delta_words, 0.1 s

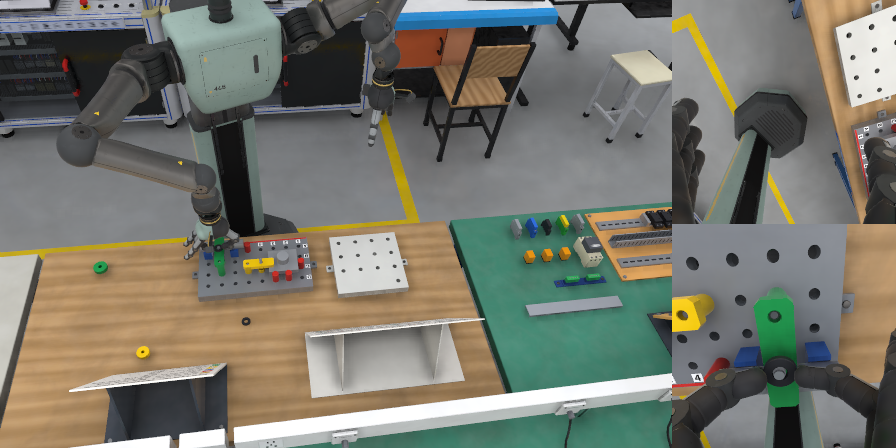R -301 1275 959, -1 100 5, -99 0 -13, 19, tips 0 -22 129, 23 88 140, 0 15 131, -23 91 138. L 164 1026 1244, 0 100 0, -27 0 -96, 126, tips 0 76 145, 23 -74 147, 0 -74 147, -23 -74 147. Base. Camera 1379, 3 77 64, 100 -4 0

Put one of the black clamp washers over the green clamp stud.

R right 1 down 6 close 15t500503498i500503498m500495497r500500500 L right 0t500500500 B500500500
